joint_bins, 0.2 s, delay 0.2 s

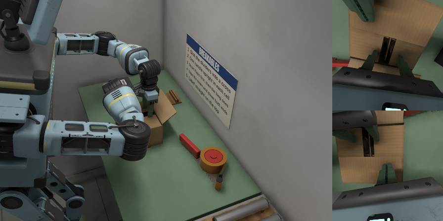R joints 90 6 -96 106 -125 83 82, 383 77 929, 32 13 -94, 36 -93 0, 3. L joints 83 34 -79 99 -103 92 -105, 451 150 926, -7 -2 -100, -20 98 0, 56. Torso joints 491. Base. Camera 306 -920 1794, 16 76 -63, 98 -20 1

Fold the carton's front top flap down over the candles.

128 128 128 128 128 128 128 15 131 131 136 126 138 132 144 130 128 128 128 128
